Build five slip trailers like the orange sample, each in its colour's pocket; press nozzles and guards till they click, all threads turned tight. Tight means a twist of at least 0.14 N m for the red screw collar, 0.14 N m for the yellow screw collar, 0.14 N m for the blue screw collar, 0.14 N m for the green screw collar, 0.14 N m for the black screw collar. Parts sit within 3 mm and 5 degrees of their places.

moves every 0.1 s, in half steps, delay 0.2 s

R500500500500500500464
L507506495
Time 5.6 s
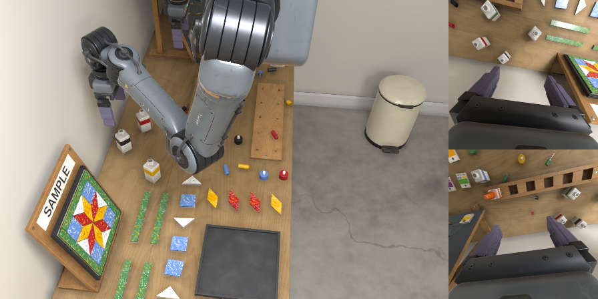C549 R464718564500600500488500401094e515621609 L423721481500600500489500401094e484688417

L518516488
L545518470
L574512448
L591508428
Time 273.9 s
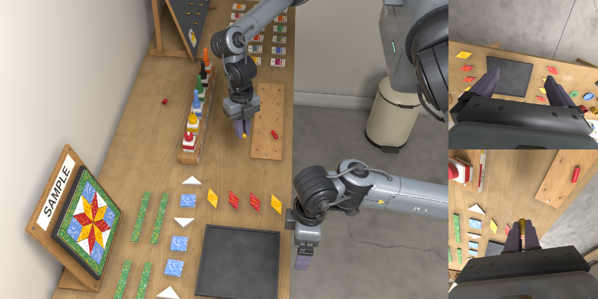C549 R511747484507598482591501541013e549666551 L542733382500600500489500401094e630686372

R423490548421570497500
R415486556422570509500
R410486563427574520500
R411488567434578526500
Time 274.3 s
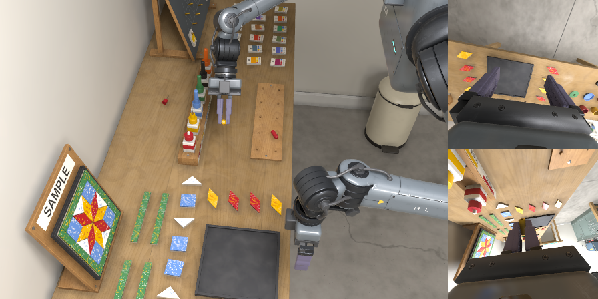C549 R496744494492571430599500488013e563664565 L542733382500600500489500401094e630685372

R422494567448582531500
R433500564464588531500
R457506550480584521500
R478510534494574510500
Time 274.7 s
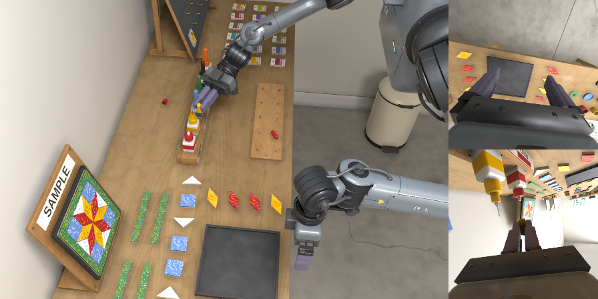C549 R477742507437530428575500434013e583676563 L542733382500600500489500401094e630685372

R489508521499554502500
R497506513500534500500
R499504506500516500500
R500502502500506500500
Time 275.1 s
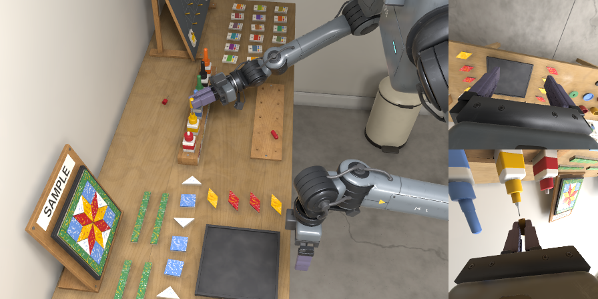C549 R473743514409521464537499407013e600688549 L542733382500600500489500401094e630685372

hold
hold
R500504498500500502500
R500510498
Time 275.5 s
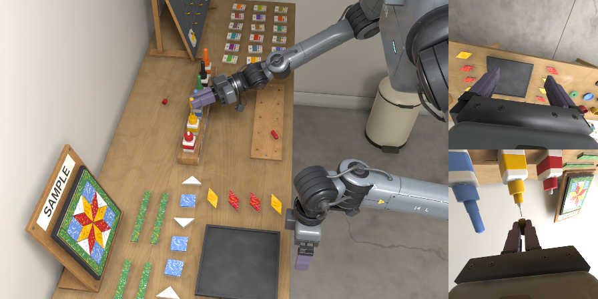C549 R473743514408521468533500405013e603690546 L542733382500600500489500401094e630685372

R500518498
R500524498
R500524498
R500524500
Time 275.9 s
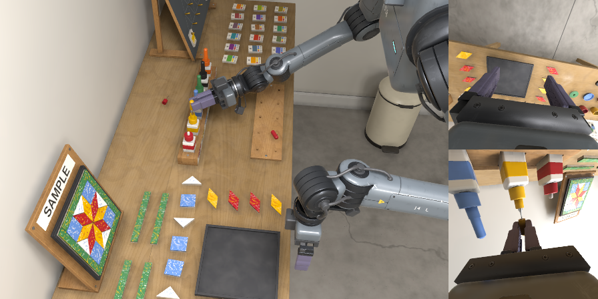C549 R473746514407520468533500405013e602690545 L542733382500600500489500401094e630685372

R500520500
R502516500501500498500
R502514501
R506520501503500495500
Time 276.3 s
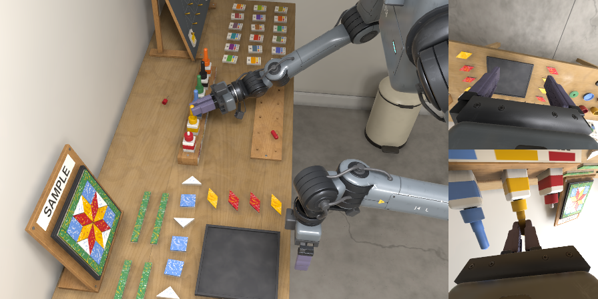C549 R472751514407520468532500405013e599691543 L542733382500600500489500401094e630685372

R508524500502500491500
R511528502
R511530502504500491500
R509532502
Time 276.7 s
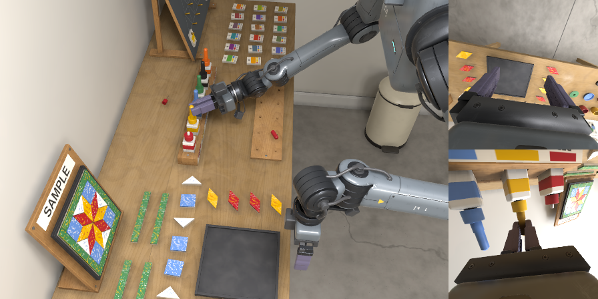C549 R472751514408521468533500406013e599691543 L542733382500600500489500401094e630685372

hold
hold
R508522500502502493500
R506512501501502496500
R504504499501500498500
